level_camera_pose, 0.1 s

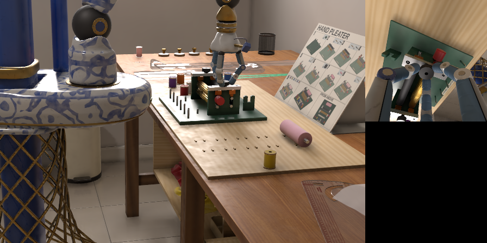R 134 410 1796, 0 100 0, -99 0 -12, 26, tips 0 -22 146, 18 11 147, -17 11 146. Base. Camera 1338, 1 29 96, 100 -2 0
R533603699500600500401500488026t500500500i500500500m500500500 B500500500

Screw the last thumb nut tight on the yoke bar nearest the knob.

R534603699500600500415500447029t500499500i501499499m499500499
